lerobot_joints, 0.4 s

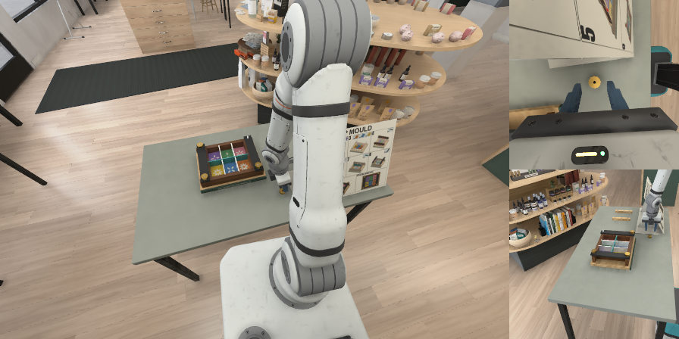R joints 0 25 141 -47 19 132, 394 -57 891, 1 -24 -97, -100 -4 0, 44. Torso joints 540. Base. Camera -4 137 1563, 59 -11 -80, -18 -98 0
{"j1.pos": 0.5, "j2.pos": 25.0, "j3.pos": 140.7, "j4.pos": -47.1, "j5.pos": 19.5, "j6.pos": 132.4, "grip.pos": 40, "t1.pos": 540.3, "forward.pos": 0.0, "left.pos": 0.0, "turn_left.pos": 0.0}

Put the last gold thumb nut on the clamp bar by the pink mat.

{"j1.pos": 0.5, "j2.pos": 26.3, "j3.pos": 140.6, "j4.pos": -49.7, "j5.pos": 18.7, "j6.pos": 135.4, "grip.pos": 40, "t1.pos": 540.3, "forward.pos": -0.1, "left.pos": 0.0, "turn_left.pos": 0.0}
